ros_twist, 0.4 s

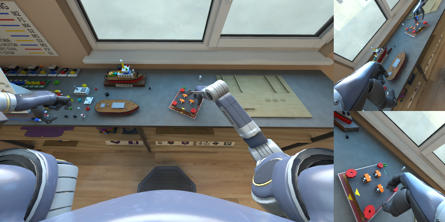R 531 -180 78, 0 0 -100, 100 2 0, 37, tips 14 21 124, 24 72 125, 6 73 125, -10 40 66, -21 39 59. L 344 420 232, 0 -1 -100, -88 48 0, 21, tips 17 -22 107, 17 -72 108, 6 -43 74, -10 -40 66, -21 -39 60. Base. Head 0 57. Camera 102 1 632, 54 0 -84, 0 -100 0

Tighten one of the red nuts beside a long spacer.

right_twist: {linear: {x: 0.097, y: -0.054, z: -0.001}, angular: {x: -0.01, y: 0.00, z: 0.71}}
right_gripper: {position: 0.037}
right_thumb: {thumb_x: 0.000, thumb_y: 0.000, thumb_z: 0.000}
right_index: {index_x: 0.000, index_y: 0.000, index_z: 0.000}
right_middle: {middle_x: 0.000, middle_y: 0.000, middle_z: 0.000}
right_ring: {ring_x: 0.000, ring_y: 0.000, ring_z: 0.000}
right_little: {little_x: 0.000, little_y: 0.000, little_z: 0.000}
left_twist: {linear: {x: 0.000, y: 0.000, z: 0.000}, angular: {x: 0.00, y: 0.00, z: 0.00}}
left_gripper: {position: 0.021}
left_thumb: {thumb_x: 0.000, thumb_y: 0.000, thumb_z: 0.000}
left_index: {index_x: 0.000, index_y: 0.000, index_z: 0.000}
left_middle: {middle_x: 0.000, middle_y: 0.000, middle_z: 0.000}
left_ring: {ring_x: 0.000, ring_y: 0.000, ring_z: 0.000}
left_little: {little_x: 0.000, little_y: 0.000, little_z: 0.000}
cmd_vel: {linear: {x: 0.000, y: 0.000}, angular: {z: 0.000}}
head: {pan: 0.00, tilt: 0.00}
